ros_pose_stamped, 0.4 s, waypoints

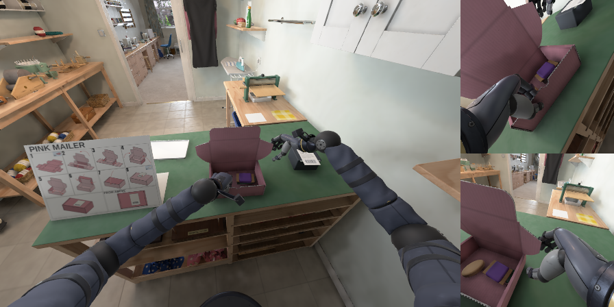R 625 -215 159, 8 52 -85, 99 4 12, 51, tips 15 15 124, 21 81 125, 4 79 125, -13 80 121, -28 82 109. L 511 -10 51, 14 -7 -99, -91 39 -16, 0, tips 16 -42 123, 20 -56 125, 5 -50 125, -12 -45 120, -27 -50 108. Base. Head -3 42. Camera 133 -3 605, 74 -4 -67, -5 -100 0
right_pose: {position: {x: 0.6247, y: -0.2155, z: 0.1592}, orientation: {x: -0.655, y: -0.705, z: -0.226, w: 0.151}}
right_gripper: {position: 0.0506}
right_thumb: {thumb_x: 0.0151, thumb_y: 0.0145, thumb_z: 0.1243}
right_index: {index_x: 0.0212, index_y: 0.0811, index_z: 0.1253}
right_middle: {middle_x: 0.0043, middle_y: 0.0791, middle_z: 0.1250}
right_ring: {ring_x: -0.0127, ring_y: 0.0798, ring_z: 0.1214}
right_little: {little_x: -0.0279, little_y: 0.0815, little_z: 0.1092}
left_pose: {position: {x: 0.5110, y: -0.0102, z: 0.0515}, orientation: {x: -0.546, y: 0.834, z: -0.069, w: 0.041}}
left_gripper: {position: 0.0000}
left_thumb: {thumb_x: 0.0160, thumb_y: -0.0417, thumb_z: 0.1232}
left_index: {index_x: 0.0202, index_y: -0.0561, index_z: 0.1255}
left_middle: {middle_x: 0.0047, middle_y: -0.0503, middle_z: 0.1245}
left_ring: {ring_x: -0.0117, ring_y: -0.0453, ring_z: 0.1197}
left_little: {little_x: -0.0270, little_y: -0.0495, little_z: 0.1085}
base: {forward: 0.0000, left: 0.0000, turn_left: 0.000}
head: {pan: -0.053, tilt: 0.731}

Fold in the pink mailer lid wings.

right_pose: {position: {x: 0.5820, y: -0.1880, z: 0.1486}, orientation: {x: -0.644, y: -0.687, z: -0.302, w: 0.148}}
right_gripper: {position: 0.0493}
right_thumb: {thumb_x: 0.0151, thumb_y: 0.0142, thumb_z: 0.1240}
right_index: {index_x: 0.0210, index_y: 0.0784, index_z: 0.1252}
right_ring: {ring_x: -0.0127, ring_y: 0.0796, ring_z: 0.1214}
right_little: {little_x: -0.0280, little_y: 0.0815, little_z: 0.1092}
left_pose: {position: {x: 0.5113, y: -0.0102, z: 0.0463}, orientation: {x: -0.544, y: 0.835, z: -0.065, w: 0.041}}
left_thumb: {thumb_x: 0.0092, thumb_y: -0.0708, thumb_z: 0.1071}
left_index: {index_x: 0.0193, index_y: -0.0298, index_z: 0.1114}
left_middle: {middle_x: 0.0048, middle_y: -0.0478, middle_z: 0.1233}
left_ring: {ring_x: -0.0118, ring_y: -0.0439, ring_z: 0.1190}
left_little: {little_x: -0.0271, little_y: -0.0495, little_z: 0.1085}
base: {forward: -0.0001, left: 0.0000, turn_left: 0.000}
